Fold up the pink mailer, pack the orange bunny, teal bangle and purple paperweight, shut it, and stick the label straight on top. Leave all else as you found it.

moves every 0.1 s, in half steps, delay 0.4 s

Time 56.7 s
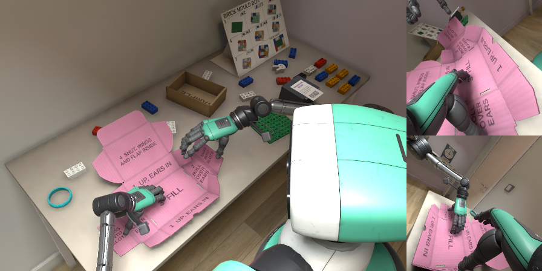C546 R510692419462591486414459469096t515488623i521604625m504606625r487607622l472604602e631664430 L468735390494600505439501421096t515531612i521376612m504374611r487375610l471380589e465690288

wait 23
R492522466502514490500t500502501i501500500m500498500r500498500l500498501
R485544431504526482500t500503501i500498500m500497500r500497500
R481552418504532482500m500496500r500496500l500498501
R480552428504534484500t500504501
R484552443502536487500t500505501i500503499r500497500l500498501
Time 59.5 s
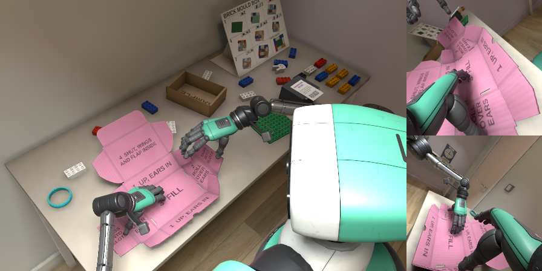C546 R510693419462592487413460470096t515488623i521604625m504606625r487607621l472604602e631664430 L468735390494600505439501421096t515531612i521376612m504374611r487375610l471380589e465690288

R486550457500536492500t500509502i500502500m500498501r500497500l500497502
R490548470501536496500t500501500i500502499m500497500l500499501
R495544480501536499500t500504500i500502499m500498500r500498500l500498501
R500540486501536504500t500498499l501500500
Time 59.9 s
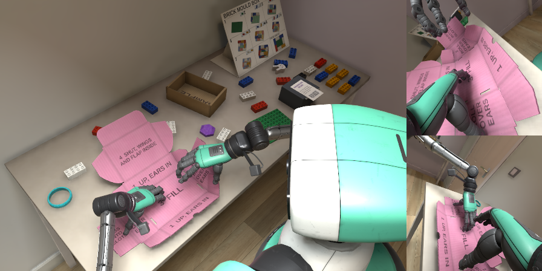C546 R507704402473596497404473490093t515492624i521598627m504602625r487603621l472602603e625670430 L468735390494600505439501421096t514531612i520376612m504374611r487375610l471380589e465690288

R503536489501536507500t500501500i501500500m500499500r500498500l500498501
R504532490503536511500t500506501i500496501m500497500
R506528492506534514500t500499500i500498500m500499500
R506522494508534517500t500503500m500499500
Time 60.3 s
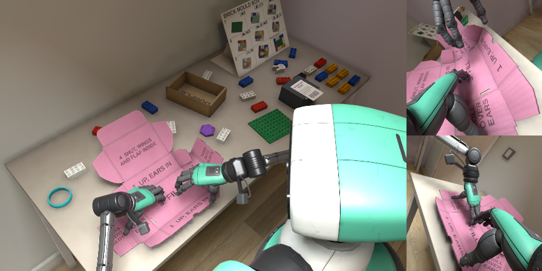C546 R506715395475597504405475518087t515498625i521600626m504600625r487600621l472599605e619685424 L468735390494600505439501421096t515531612i521376612m504374611r487375610l471380589e465690288

R504516496510530516500t500496499
R501510499507518510500t500501500m500498500
Rt500497499i500499500m500499500
hold
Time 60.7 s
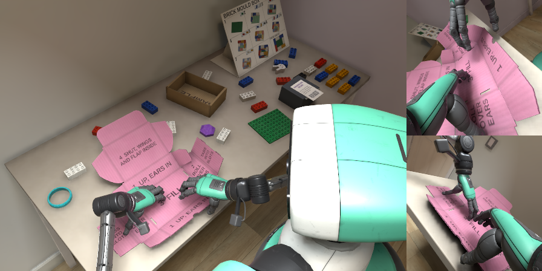C546 R507720393469594513414466538083t515499625i521597626m504598625r487598621l472598605e619693417 L468735390494600505439501421096t514531612i520376612m504374611r487375610l471380589e465690288

R497502503500500500500
Rt500499500
hold
R496502504
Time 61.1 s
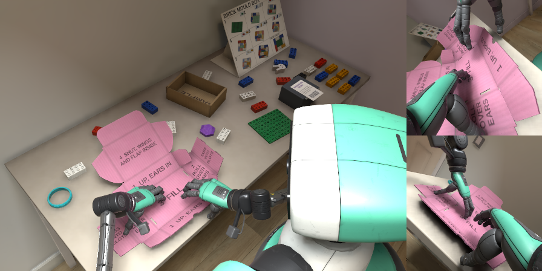C546 R508721393465591520421459546085t515497624i521597626m504597625r487598621l472598606e620698411 L468735390494600505439501421096t514531611i520376612m504374611r487375610l471380589e465690288

R484508513501502501500
R471512522501504504500e483502503
R466508525497506500500
R467500527492510494500
R469496525483512489500
R473496524479514484500
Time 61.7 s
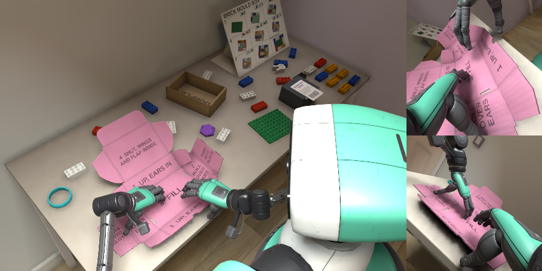C546 R507722394464591521422459546086t515496624i521597626m504597625r487598621l472598606e619699411 L468735390494600505439501421096t514531612i520376612m504374611r487375610l471380589e465690288

R477500520476512481500
R479504518475508480500t501505501
R479508515473508479500
R479512515475508477500t503508502
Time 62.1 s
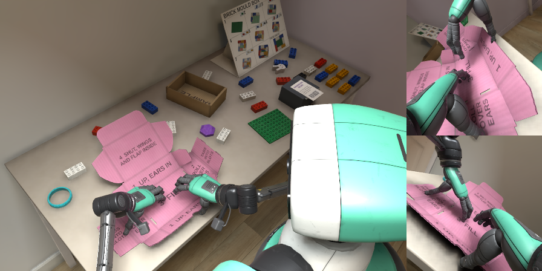C546 R501722398468593518424464554088t515494624i521597626m504597625r487598621l472598606e612700411 L468735390494600505439501421096t514531612i520376612m504374611r487375610l471380589e465690288

R479512515478508477500t505508502
R477514517478510477500t506509503e452496502
R479514518478512477500t506510503
R479514518479514479500t506511503
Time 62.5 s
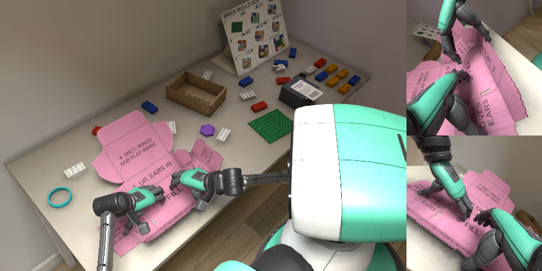C546 R497722401483599502424486564090t512492623i521597626m504597625r487598621l472598606e602701412 L468735390494600505439501421096t514531612i520376612m504374611r487375610l471380589e465690288

R484520510483510483500t507513503
R490528504489504489500t507513502
R493528501490500490500
R494524503492500489500t503511502
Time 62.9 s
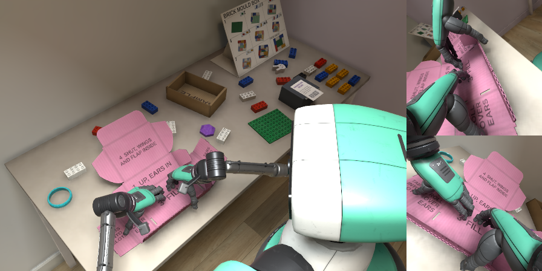C546 R495724403500599485428510569091t512491623i521597626m504597625r487598621l472598606e592700412 L468735390494600505439501421096t514531612i520376612m504374611r487375610l471380589e465690288

Rt499507501
R499520501496500496500t498506501m501502502
Rt497505501
Rt497504500
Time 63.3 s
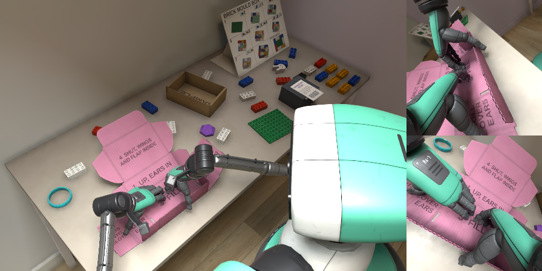C546 R493727403508597475432524570083t520499625i521597626m503596624r487598621l472598606e586700411 L468735390494600505439501421096t514531612i520376612m504374611r487375610l471380589e465690288

Rt496503500m502503502 L499524499t501493504i501505502
L499508499t501495503i501503501m500502501
Rt496503501m502504503 L500488500t501499501i501500500m500501501r500499499l500499499
R501520501t495503501m502505503 L500470500t501503498i501498499m500500501r500498498l500498498
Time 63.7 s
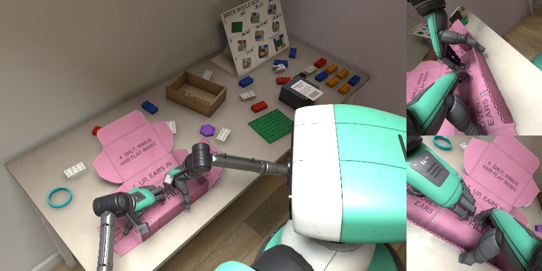C546 R493727403509596475433525570082t519499625i521597626m503596624r487598621l472598606e585700411 L468735390494600505439501421096t514531612i520376612m504374611r487375610l471380589e465690288

Rt495503501m502506503 L496456501497498500500t501501500i500500501m500501502r500501501l500501501
Rt495505500m502508502 L477460494490488496500t500499501i500501501m501500500
Rt494505500 L458470488483478491500t500491506i500505503m500503501r500505505l501504504
Rm503508501 L449478485479474487500t500497502i500504503m500505504r500504503l501503503
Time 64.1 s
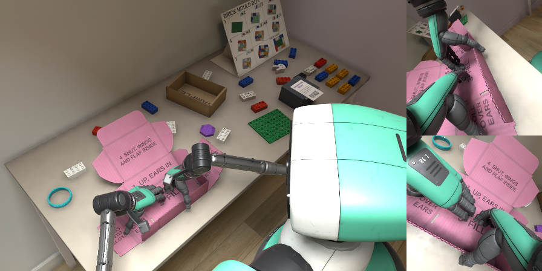C546 R492727404509596475433525570084t518497625i521597626m503594625r487598621l472598606e585700411 L468733389494600503439499421096t515528613i521377612m504375612r487375609l471379589e465689289

Rt494504500m503509501 L449478485480472486500t500497502i500503502m500502501r500505504l501504504
Rm503510501 L451478487482472487500t501489504i500507503m500504501r500504502
Rm503511501 L455482488482472487500t500500499i500504503m500503503r500505503l500503503
Rt494503500 L459486495482472484500t500501500r500504503l500504503
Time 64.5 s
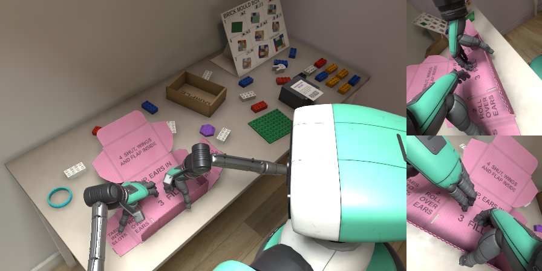C546 R492726404509597476433524571083t517497625i521597626m503594626r487598621l472598606e585700411 L462725387498600495448495415096t515526615i521379614m504376613r487377612l471382591e462686289

Rm503512500 L463492500483470483500t500502500i500500502m500504505r500504503l500505504
Rt494502500 L469494503485470484500i500504503m500505504r500504503
Rm504513500 L473498504486470486500t500496502i500506504m500506504r500505503l500504503
Rt494502500 L476498504486470486500t500496502m500506503e494488511
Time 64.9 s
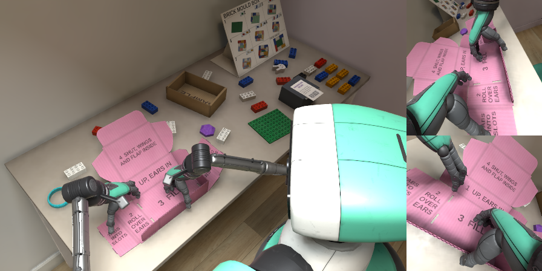C546 R492726404509597476434524571083t516498625i521597626m504594626r487598621l472598606e585700411 L453721383511598482465487407096t515521617i521384617m504380616r487383615l472385595e460682291

Rt494502500m504514500 L476500501487470484500i500505503m500506503r500504502l500503502
L475498497487468484500t500497501
Rm504515500 L476498496489468483500t500498501i500504502m500504502r500503501l500503502
L479498493489466483500t500496502r500502501
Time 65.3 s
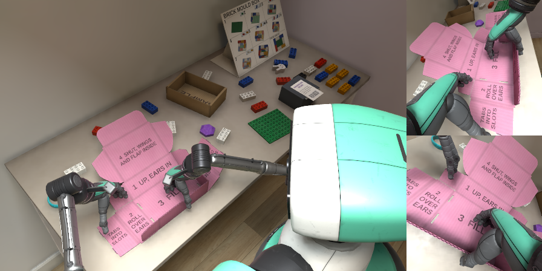C546 R493727404509597476434524571084t515497625i521597626m504595625r487598621l472598606e585700411 L448719383527593476485480403096t515521618i521388621m504386621r487388619l472391599e459681295

Rm504516500 L480498491490466484500t500497502i500503501m500504501r500503501l500503502
L483496491492468483500t500497503
L485494493492468483500t500496502i500503501m500503501r500503501l500502501
Rm504517500 L485494493492466483500t500496502l500501501
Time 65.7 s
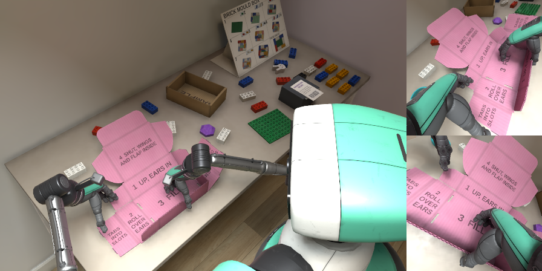C546 R493727404509597476434524571085t515496624i521597626m504595625r487598621l472598606e585700410 L444718381544587477505472404096t515517620i521392623m504391624r488391621l472394601e458679295

L487494493493466482500t500492502i500503501m500504501r500503500l500502501
Rm504518499 L490496496495468480500t500480504i500509502m500508500
L490496498495468480500t500498501i500503501m500503500r500503500l500501500
Rm504519499 L490496501495468480500t500502500l500501501
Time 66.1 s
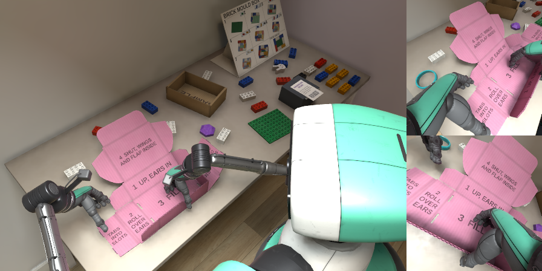C546 R493726404510597476434524571085t515497624i521597626m504595625r487598621l472598606e585700410 L441716379559579485524465410096t515513622i521395625m504395625r488395622l472397602e458679293

L490494504496468482500t500505499i501499499m500500499r500503500l500497499
L490496510496470482500t500497500i500501500m500502500l500501501
L489498511496470479500t500500499i500500499m500501500l500499499
Rm504520499 L487498515496470479500t500501500i500499500m500501500r500503500l500503502
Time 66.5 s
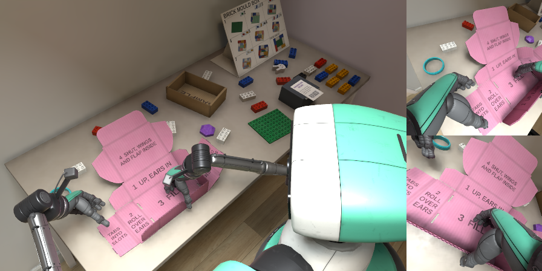C546 R493726403509597476434524571085t515497625i521597626m504595625r487598621l472598606e585700410 L440714378572570498540457419087t515502626i521401626m504401626r488398622l472398603e458680289

Rm504520498 L484498521497470477500t500492501i500505501m500504500r500505500l500506503
Rt495502500 L483500528497472477500t500498500i500502500m500502500r500502500l500502501
Rm504520498 L480504534497472477500t500498499i500503499m500505500r500505500l500503502
L477506542497472477500t500501499i500501499m500504500l500502501
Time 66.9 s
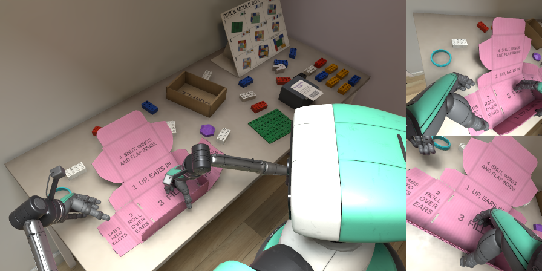C546 R493726403509597476434524571085t515497625i521597626m504596625r487598621l472598606e585700410 L439712380580559514550448431088t515504625i521401626m504401625r488400622l472398604e459681287

Rm503516499 L474510548497472475500t500498500i500503500m500505500r500505500
Rt498502500i500501500m501508500r500498500 L473512552496472473500t500496500i500506500m500504500r500504500l501505502
Rt500506501i500498500m499497501r500496500l501496502 L471514556495472474500t500496500m500505500r500505500
Rt501511502i500495501m498491502r500496500 L471516559496472476500i500504500m500505500l500504502
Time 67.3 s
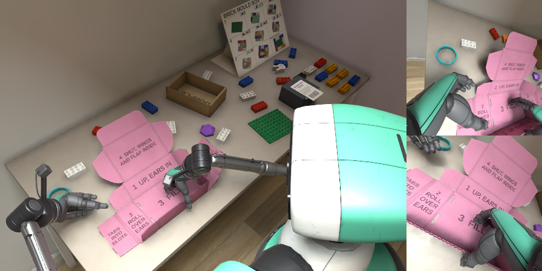C546 R492726403509597476434524571088t514496624i521597626m505601624r487598621l472598606e585700410 L435712386584546531554439443082t515502625i521404625m504405625r488405622l472402606e460682290

Rt501517502i500492501m498488502 L473516558497474477500t500497500i500504500l500504501
Rt500515502i500495501 L481510538499484484500t500497500
Rt500511501i500498500m499490502 Lt500496500
Rt500508501i500501500 Lt500494500i500503500m500502500
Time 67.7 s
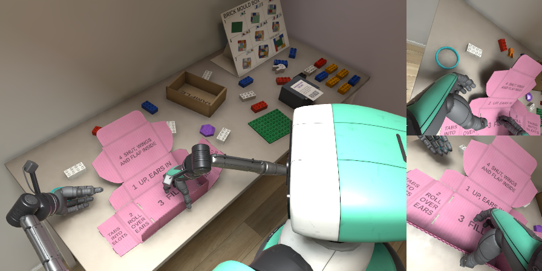C546 R492726404508597476433523571090t515496624i521596626m506606623r487595621l472597606e585700411 L430713398583530547552427455072t515498625i521410625m504411625r488411622l473408608e460681301

Rt499506500i500502499m499493502 Lt500489500i500506500m500503500
Rt499503500i500503499 Lt500500499i500501500m499500500
Rt499501500i500504499m499495502 Lt500503500i500498500m500499500l499496499
Rt499500500m499496502 Lm500498500
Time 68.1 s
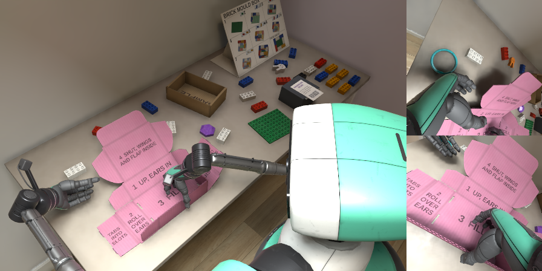C546 R492726404509597475432524570081t516501625i521590627m505603623r487594621l473594607e585700411 L427715404581523554549422460066t515494625i521413625m504413625r488412622l473415610e461679310

Rt499499500i500503500m499497502 L497504503l499496499
Rt499499500i500502500
Ri500502500
Rt499500500
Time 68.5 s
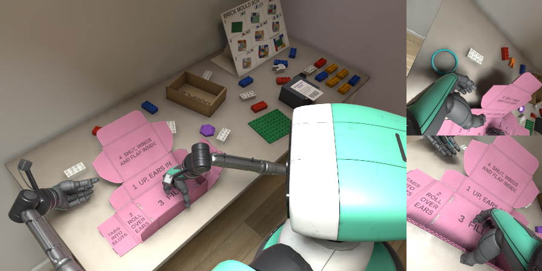C546 R492727404509596475432524570083t516500625i521594626m505602623r487594621l473594607e585700411 L427715404581523554549422461062t515492624i521415625m504414625r488412622l473413610e461679309

Rm499498502
Rt499502500 L507504516
L521510538499498499500
Rt499503501m499497502 L538512556
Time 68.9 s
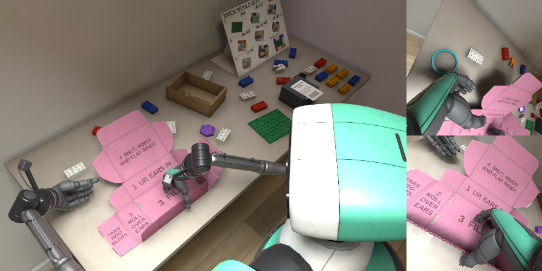C546 R492727404509597475432524570088t516496625i521597626m505601623r487594621l473594607e585700411 L427715404581523554549422461065t515493625i521414625m504414625r488412622l472410609e461679310

L549506558e511508517
Rt499502501m499498502 L549500544i500499500m500499500
Rt499505501i500499500m499497502 L541498522499502501500
Rt499509501i500497500m499496502 L537496498499506501500t500502500i500498500m500498500r500498500l500498499
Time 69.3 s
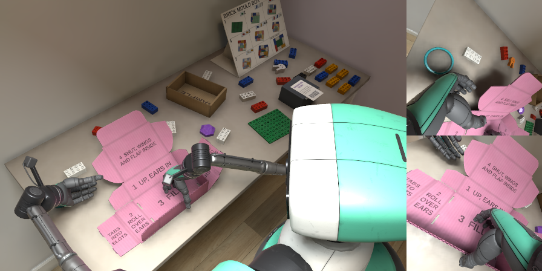C546 R492727404509597475432524570089t516496624i521597626m505601623r487594621l473594607e585700411 L430716409580523555549422461065t515493625i521414625m504414625r488412622l472410609e462679312

Rt499511501i500496500 L540492475499508501500i500498500m500498500
L539492468500510503500t500504500i500496500m500496500r500496500l500496499
Rt499506501i500500501 L536498474503510506500
Rm499495502r500498500l500499500 L533504482506510506500t500506500i500494500m500495500r500495500l499493497
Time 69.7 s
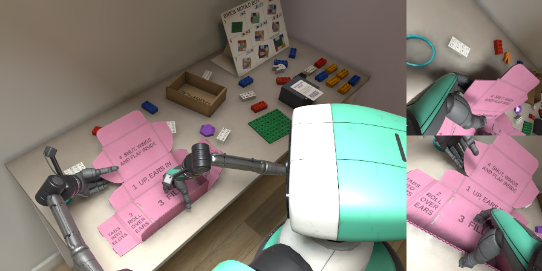C546 R492727404509597475432524570088t516495625i521596626m505601623r487594621l473594607e585700411 L440716416581524553549422461066t515494625i521413625m504413625r488412622l472410609e464682312

Rt499503500i500501500 L531508483507508507500i500495500m500496500r500496500
Rt499503500 L528508483507508507500t500506500i500494500m500495500r500495500l500495498
L526508483507508510500t500504500i500495500m500495500r500495500l500496498
Rt499502500 L523508483507508510500t500505500i500494500m500494500r500494500l500495498
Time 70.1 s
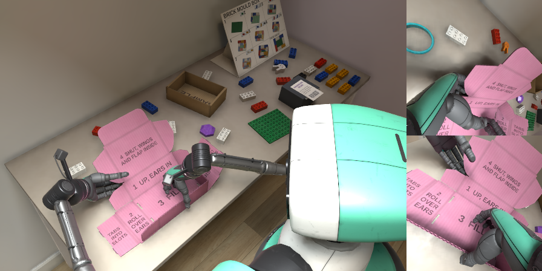C546 R492727404509597475432524570085t516499625i521594626m505602623r487594621l473594607e585700411 L448715410583526549549424457073t515497625i521409625m504409625r488408622l472407608e464686305

Rm499496502 L521508482508508511500t500504500i500497500m500495500l500497498
Rt499501500i500501499 L520506483510506513500t500505499i500497500m500494500r500495500l499494497
Ri500501500 L519506485511506514500t500504499i500497499r500496500l499495497
L519506485508506514500t500505499i500495499m500494500r500494500l499495497
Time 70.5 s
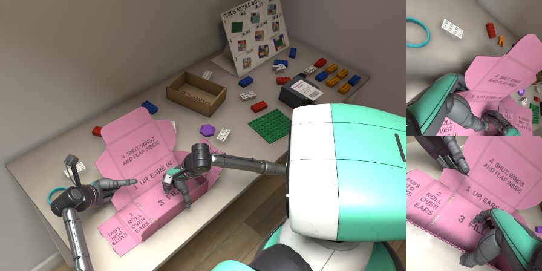C546 R492727404509597475432524570085t516498624i521594626m505601623r487592621l473593607e585700411 L453716407584530546552430450087t515504625i521401625m504403625r488402622l473401605e466689298

L517504486508504514500t500504499i500495499l499495497
L514502489507504513500t500504498i500496498m500496499r500496499l499494496
L514504489507502513500t500504498i500495498m500496498r500496498l499494496
L516504490507500513500i500496498r500497498l499496497
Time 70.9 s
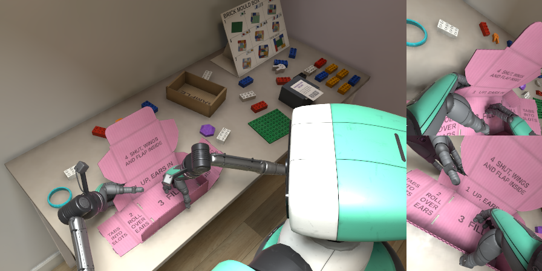C546 R492727404509597475432524570086t517497624i521596625m505601623r487592621l473593607e585700411 L458717403583535544555440443096t515509624i521396625m504397625r488396622l473397603e467692291

L516504490506500511500t500506497i500494497m500495497r500495497l499493495
L514504492504500513500t500506497i500494496m500495497r500495497l499492493
L516504493504500513500t500506497i500495496m500495497r500495497l499492493e500496477
L516506493504500513500t500504498m500496498r500496498l499493494
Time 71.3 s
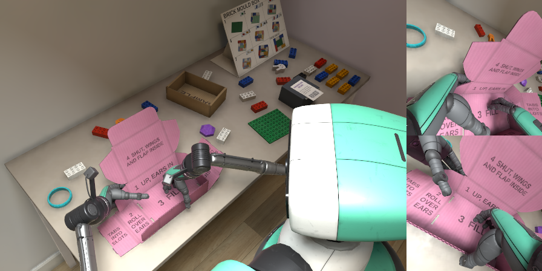C546 R492727404509597475432524570087t517497624i521596626m505601623r487592621l473593607e585700411 L461718400580541544560449439096t515514622i521389622m504391624r488391621l472393600e468693285

L516506493506500511500t500505497i500497496m500495497r500495497l499493493
L516506493504498510500i500497497m500496497r500495497l499493493
L517506495503498511500t503506496i500496496m500495496r500496497l499493492
L517508495503498511500t500505496i499496496m500495496r500496496l499494492
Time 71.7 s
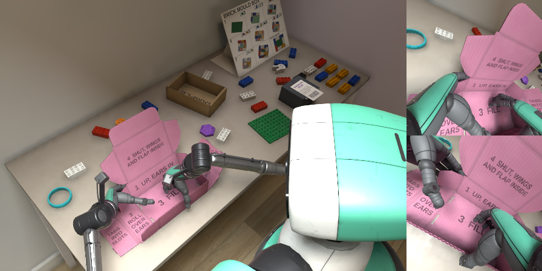C546 R492727404509597475432524570087t517497624i521596626m505601623r487592621l473593607e585700411 L464719398576547545564457437096t515520619i521382617m504386621r488385617l472387596e469693280

L516508496503500511500t500506496i499495496m500494495r500493494l499496495
L517510497503500511500t499505496i499496496m500494495l500499499
L518510499503498511500t500505496i499496496m500495495r500493493l500499499
L520512497503498511500t500505495i500496496m500495496r500493493
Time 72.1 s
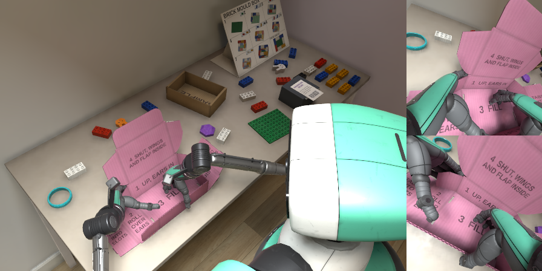C546 R492727404509597475432524570087t517497624i521596626m505601623r487592621l473593607e585700411 L467720397571552547568465436096t516526615i522377613m504380617r488380614l471379588e470693276

L520512497503498511500t500504495i500496496m500496496r500493492l499497496
L517510500501498507500r500494494l499498498
Lt500502498i500501501m500499499r500497497l499498498
Li500503503r500498499l499498498
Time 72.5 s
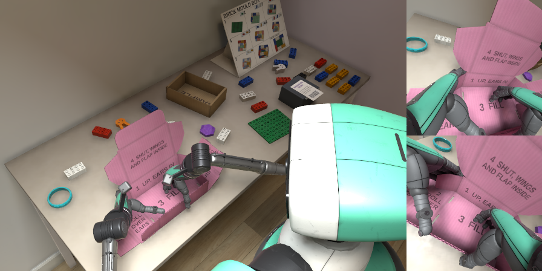C546 R492727404509597475432524570087t517497624i521596626m505601623r487592621l473593607e585700411 L470722396565558549572473436096t515532610i521370606m504373611r488372606l470377587e471694273

Li500505505
Li500506506
L504504501500502500500i500507506r500501502
Li500508507r500503504
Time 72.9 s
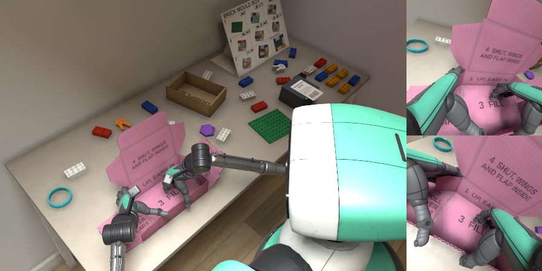C546 R492727404509597476432524570087t517497624i521596626m505601623r487592621l473593607e585700411 L472723395562560551574478436096t515536606i521365601m504369608r488365599l469375584e473695271

L510504499501502501500i500508507r500504504
L514502494504502504500i500508507r500504503
L516502496507502507500i501508506
L513506499508502509500i501508506r500501501
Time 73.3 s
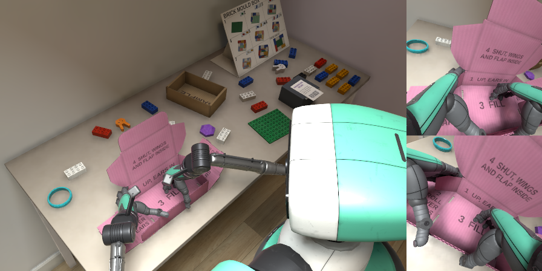C546 R492727404509597476432524570087t517497624i521596626m505601623r487592621l473593607e585700411 L472723395561560551574479436096t515536606i521366603m504370608r488365600l469374583e473695271

L510510502508502509500i502508506
L508512503510502510500i503508506
L508512503507502510500
Lt494499501i505507505
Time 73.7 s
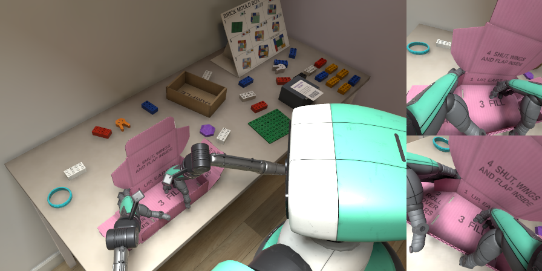C546 R492727404509597476432524570087t516497624i521596626m504601623r487592621l473593607e585700411 L473723394558561554575485436096t515537606i519369606m504369608r488369604l469374583e474695268

Lt492499501
Lt491499501i506506504
Lt490499500
R511512497t499502501i500501500 Lt489498500i506506504
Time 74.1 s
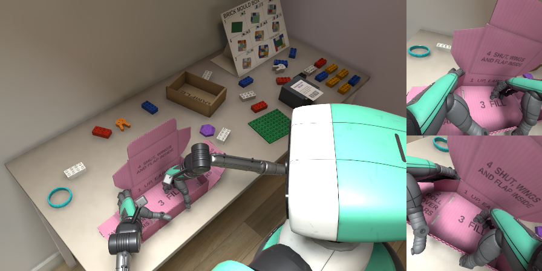C546 R492727404509597476432524570087t516496624i521596626m504601623r487592621l473593607e585700411 L473723394556561556576490435096t521537606i518371607m504369608r488369604l469374583e475695267

R517498492t499500501i500502500m500498503r500503500l499503499 Lt488498500
R520486486t499498501i500504500m500498502r500507500l499506498 Lt487498501i506505504
R516480487t499496500m500499501r500508500l499507497 Lt486497501
R511468492r500506500l500504498 Lt487497501i503504503
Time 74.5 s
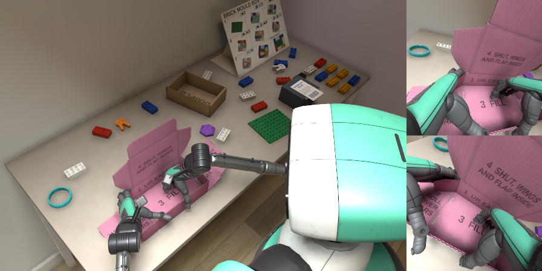C546 R492727404509597476432524570088t516496624i521596626m504602623r487592621l473593607e586700411 L473724393556561556575490435096t521537606i520371607m504369608r488369604l469374583e475695267

R510452493 Lt487497501i501504503
R509444494501496499500
R507446499507488501500 Lt487497501i500504502
R508454503511480503500 Li500503502
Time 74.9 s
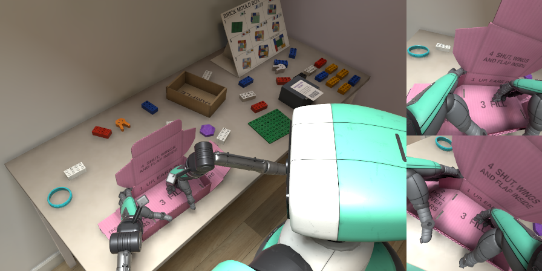C546 R496722401511596473433527569092t515493625i521600626m504600625r487600622l472599605e586700411 L474723394556561556575491435096t517537606i524371608m504369608r488369604l469374583e475695266

R508460506516474504500 Li499503502
R510468507518470507500
R510474507520468509500 Lt487497500i499503502
R507482507514476506500
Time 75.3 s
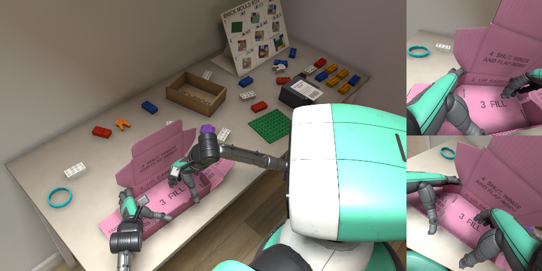C546 R497712400511597477429524566092t515493624i521600626m504600625r487601622l473597606e584698413 L474723394556561556575490435096t517537606i523372608m504369608r488369604l469374583e475695267

Lt487497500i500502501
R499500501501498501500 Lt487497501
R499502501500500500500 Li500502502
Lt487496501i500502502
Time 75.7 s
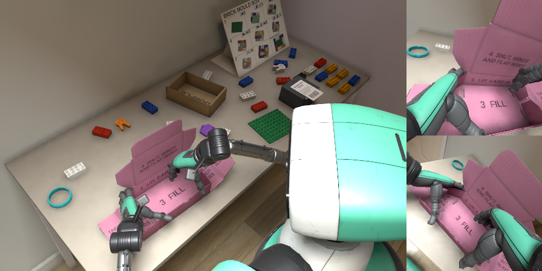C546 R499705402509599493415512552092t515493624i521600626m504600625r487601622l473597606e586694417 L474723394556561556575490435096t516537606i522371608m504369608r488369604l469374583e475695267

Ri500501500
Rt500499499i501502499m500501500r500492500l500501499 Li500502502
Rt500497499i502504499m501503500r500465494l501482504
Rt500495499i502505499m502505500r502445472l505453494
Ri502504499m502505500r503450449l506442468 Li500503502
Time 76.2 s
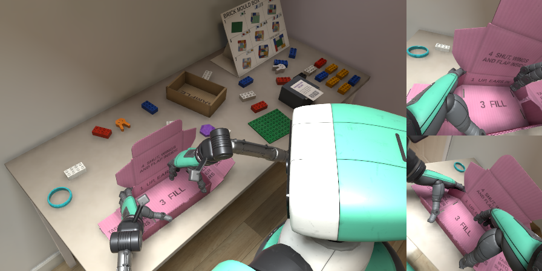C546 R499704402509599495414510550092t515493624i521600626m504600625r487601622l473597606e587694418 L474723394556561555575490435096t515537606i521370607m504369608r488369604l469374583e475695267

Rl505462451
Rl502487462 Lt488496502
Rl500502483
Rr500500495l500501494 Li500503501
